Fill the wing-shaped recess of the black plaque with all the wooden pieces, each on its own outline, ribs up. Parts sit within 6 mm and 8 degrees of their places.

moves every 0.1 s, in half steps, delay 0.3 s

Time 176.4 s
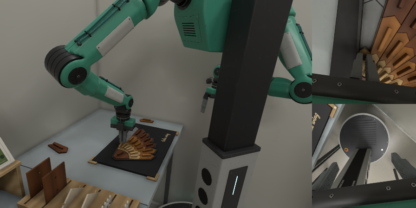C520 R577598499487599492587515547110e641542430 L464632469500600500598500478007e434528397

hold
L502498499500500500504
hold
L503490501
L503476501
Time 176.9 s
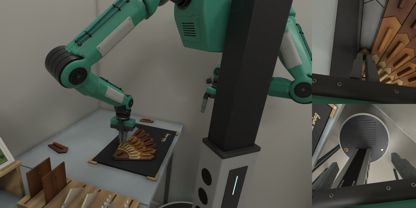C520 R577598499487599492587515547110e641542430 L464632469500600500598500478008e434528397

L504464507500496500500
L508454519500490500500
L515460541500476500500
L523480564500458500500
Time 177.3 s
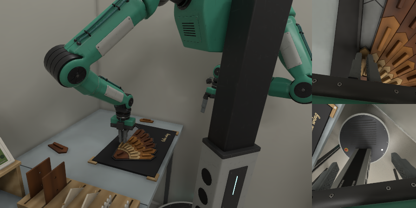C520 R577598499487599492587515547110e641542430 L464628469500600500598500479011e433526397

L531494587500444500528
L537498607500434500500
L541498617500430500500
L544498622500426500500
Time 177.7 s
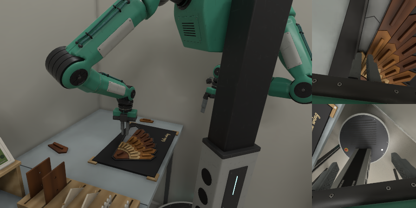C520 R577598499487599492587515547110e641542430 L467623479500600500600500501012e439535401

L543498620499426503500
L543498620499426503500
L542498619501428502500
L539498618501428502500
